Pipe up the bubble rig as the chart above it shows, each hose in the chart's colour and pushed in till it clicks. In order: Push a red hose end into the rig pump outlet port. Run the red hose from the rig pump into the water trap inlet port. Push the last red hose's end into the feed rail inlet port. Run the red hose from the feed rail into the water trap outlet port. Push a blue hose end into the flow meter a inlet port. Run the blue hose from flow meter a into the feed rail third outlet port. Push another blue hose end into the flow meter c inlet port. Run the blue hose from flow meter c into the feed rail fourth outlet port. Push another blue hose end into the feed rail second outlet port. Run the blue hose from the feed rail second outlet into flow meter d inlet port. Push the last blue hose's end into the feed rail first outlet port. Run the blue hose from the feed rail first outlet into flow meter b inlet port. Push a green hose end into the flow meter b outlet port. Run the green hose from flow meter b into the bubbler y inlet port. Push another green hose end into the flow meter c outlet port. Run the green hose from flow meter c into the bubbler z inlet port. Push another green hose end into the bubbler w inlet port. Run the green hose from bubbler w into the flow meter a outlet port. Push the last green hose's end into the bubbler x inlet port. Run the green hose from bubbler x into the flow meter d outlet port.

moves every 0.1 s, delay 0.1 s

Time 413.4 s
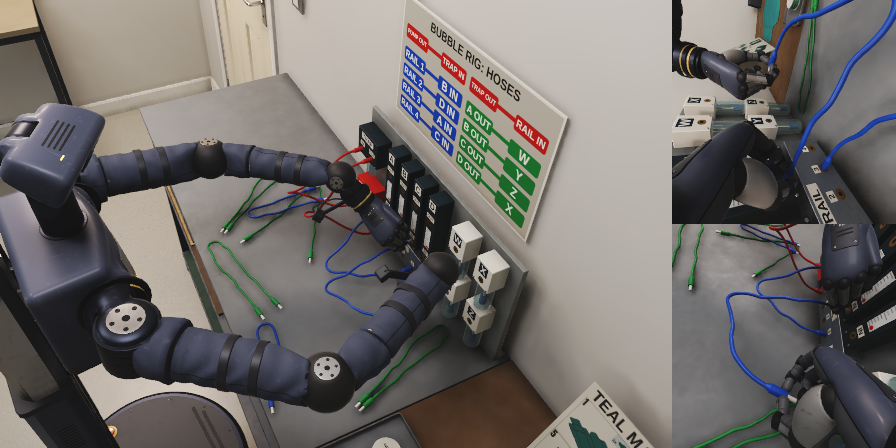C545 R539762437487595473490526596000t518536606i519556608m507545562r490543556l478541551e500710367 L541758487560577523464500593001t516465624i516443625m507455563r490457556l478459551e429717516

hold
L501500501
hold
Lt501487496i503514495
L500500501t501482494i503518492
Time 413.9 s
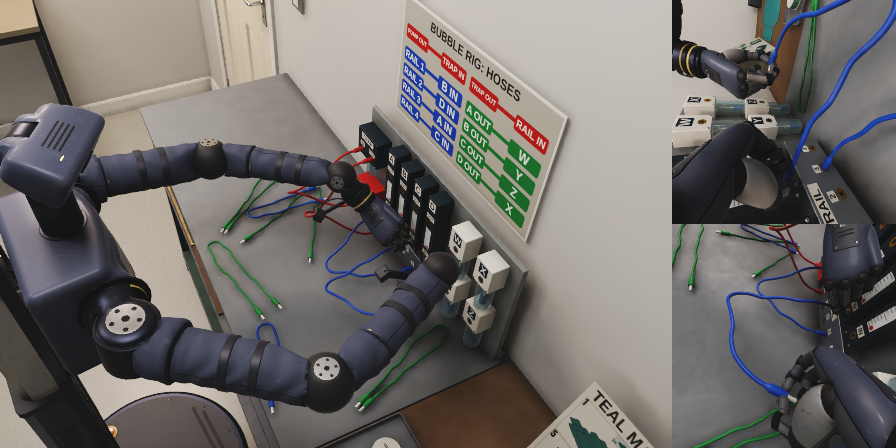C545 R539762437487595473490526596000t518536606i519556608m507545562r490543556l478541551e500710367 L541758487560577523464500593001t516465624i516443625m507455563r490457556l478459551e429717516

L500500502t501481493i503519491
L501499503t501484494i503517493
L502499503t501480493i504520492
L503500503t502477491i505523490
L504500504t502474488i505526487
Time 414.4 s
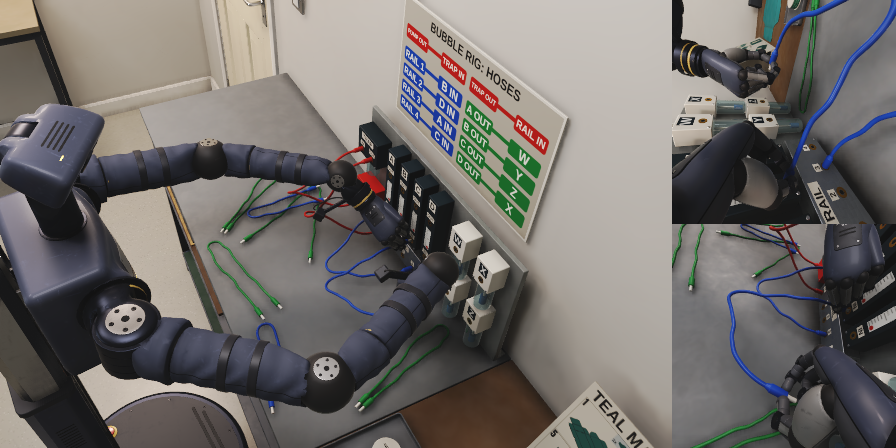C545 R539762437487595473490526596000t518536606i519556608m507545562r490543556l478541551e500710367 L541757488560577523464500593000t516464624i516443625m507455563r490457556l478459551e429717516

L505500505t502471487i506529485
L505501505t503469485i507532482
L505501505
hold
Lt502469485
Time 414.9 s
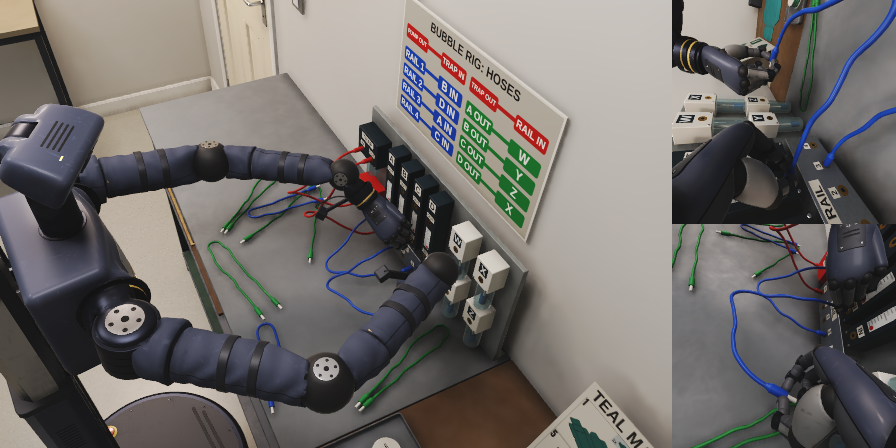C545 R538762437487595473491525596000t518536606i519556608m507545562r490543556l478541551e500710367 L542757488559577523464500593000t517463624i516444625m507455563r490457556l478459551e430717514

hold
hold
L502501503t501484494i503517493
L500501501t501500500i500501500
L500501501t500501500i500499500
L500501501t500502500i500498500
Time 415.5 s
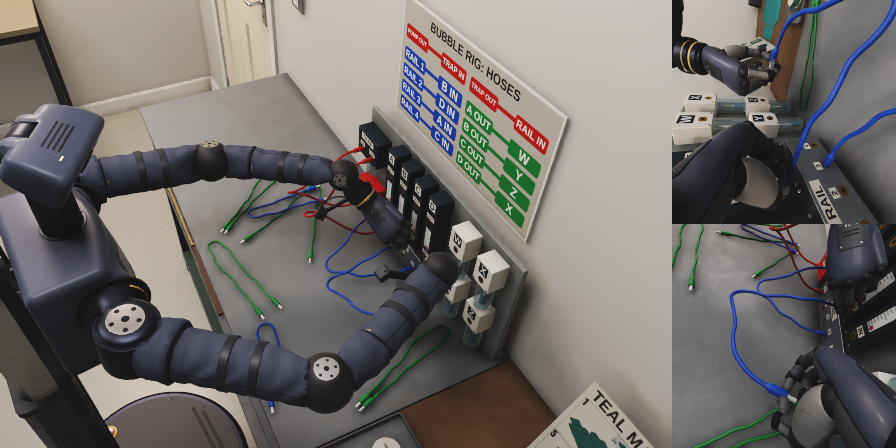C545 R539762437487595473490526596000t518536606i519556608m507545562r490543556l478541551e500710367 L542757488560577523464500593002t517465624i516442626m507455563r490457556l478459551e430717514

L499500500t500503500i500497500
Lt499506500i499495499m500500502r500501502l500501501
L498498499501499499500i499495499m500502506r500500504l500501504
L497496498501498497500i499497500m500501504r500501504l500501503
L494494496502496494500t499501500m499501506r501503504l501501505
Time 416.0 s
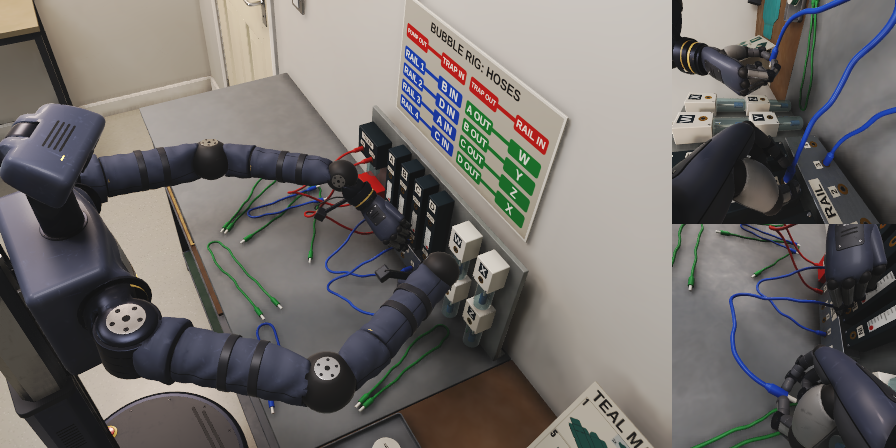C545 R539762437487595473490526596000t518536606i519556608m507545562r490543556l478541551e500710367 L542757488560576525463499593010t516471624i515436625m507456567r490458559l478460554e429717515

L492492496503495492500m499500505r500502504l501500503
L492492496503496494500m500500505r500502503l500500503
L495495497502497496500m500500502r500500502l500500502
L498498498m500500502r500500502
Le498495502
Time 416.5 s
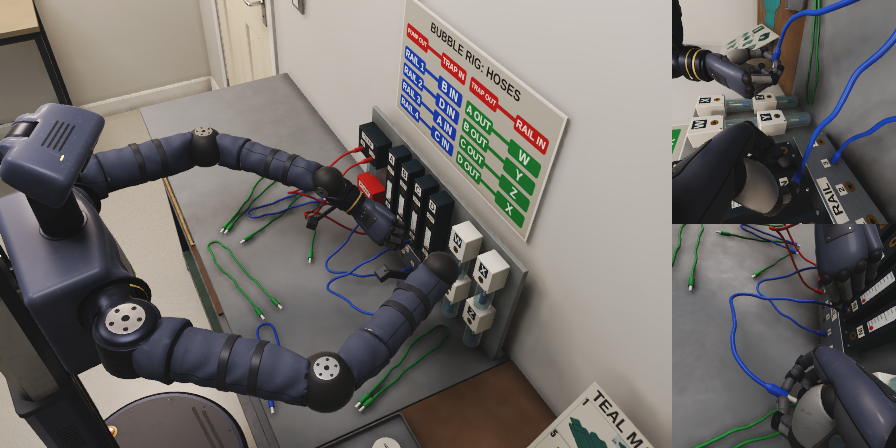C545 R539762437487595473490526596000t518536606i519556608m507545562r490543556l478541551e500710367 L539754487566568532456499590011t516471624i515435625m506457573r490460564l478460558e425713523

Lr500500502
Lm500500501l501501501
Lt499498500i500502500
L500502500t500494499i501507498m500499500r500499499l501500500
L500505500t500499500i500501500r500499500
